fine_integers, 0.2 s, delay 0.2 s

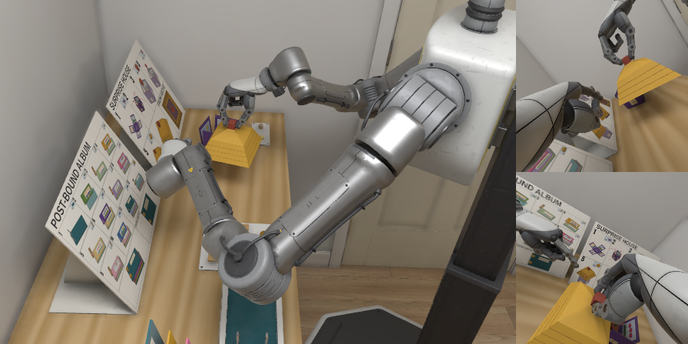R 589 29 207, 15 15 -98, 95 27 18, 16, tips 16 32 134, 26 64 136, 6 64 135, -11 46 60. L 633 194 133, 28 -42 -86, -48 72 -51, 0, tips 27 -85 102, 31 -119 131, 5 -43 70, -11 -41 64. Base. Camera -61 1054 975, 38 -70 -61, -85 -52 6
58925,2901,20742,18553,24815,3294,1557,1554,3223,13414,2559,6383,13563,643,6418,13526,-1106,4630,6006,63347,19410,13250,-8391,27670,-7577,0,2716,-8511,10213,3081,-11898,13098,539,-4332,7007,-1073,-4078,6366,0,0,0

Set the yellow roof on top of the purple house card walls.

65766,-4073,20804,19098,24231,3371,54,1553,4721,13016,2408,5531,13279,667,5841,13227,-1103,4606,6045,63326,19446,13275,-8390,27668,-7583,0,2729,-8501,10222,3087,-11882,13053,631,-4279,6914,-1071,-4080,6360,1,2,-1
